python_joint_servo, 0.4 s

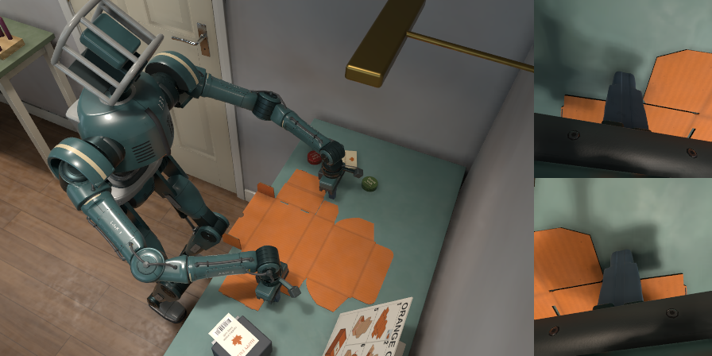R joints 65 20 -68 59 61 -84 35, 600 -162 813, 10 1 -99, -1 -100 -1, 0. L joints 61 27 -56 58 56 -87 21, 604 259 813, 9 1 -100, -2 -100 -1, 0. Torso joints 378. Base. Camera 867 -660 2061, -31 55 -78, 89 46 -3
right.servo_j([1.137, 0.357, -1.182, 1.037, 1.060, -1.462, 0.615])
right.gripper.move(0.000)
left.servo_j([1.061, 0.474, -0.982, 1.006, 0.974, -1.516, 0.370])
left.gripper.move(0.000)
torso.move(0.378)
base.move(0.000, 0.000, 0.000)

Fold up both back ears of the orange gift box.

right.servo_j([1.138, 0.326, -1.184, 1.025, 1.055, -1.461, 0.633])
left.servo_j([1.063, 0.451, -0.985, 1.002, 0.970, -1.517, 0.387])
